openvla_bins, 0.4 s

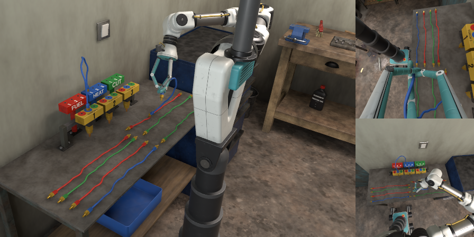R -73 -104 1440, -19 98 1, -55 -12 83, 25, tips 0 14 188, -22 4 183, 9 -19 186. Base. Camera 929, 8 -84 -53

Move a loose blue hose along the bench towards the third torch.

142 86 176 139 187 112 11 128 116 136 144 137 139 113 136 140 128 128 128
